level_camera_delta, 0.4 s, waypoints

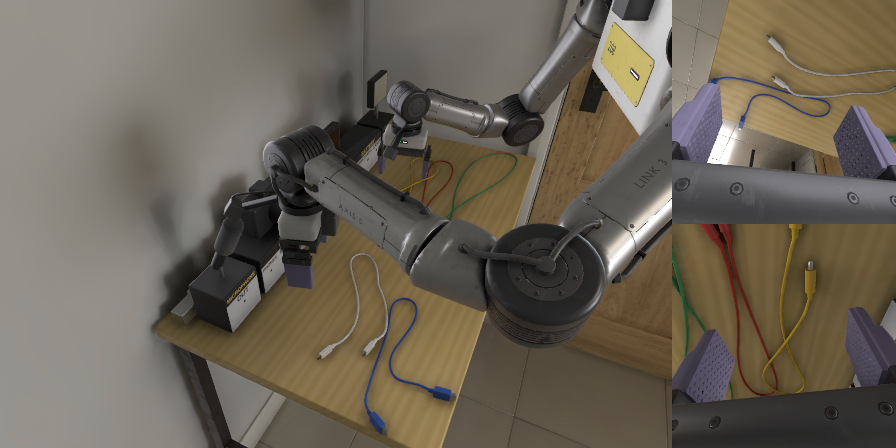R 150 600 968, 0 100 0, -96 0 27, 94. L -55 484 531, 0 100 0, 17 0 98, 94. Base. Camera 1493, -1 62 78, 100 2 0

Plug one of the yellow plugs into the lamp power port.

R483551514500500500461 L500500500 B500500500
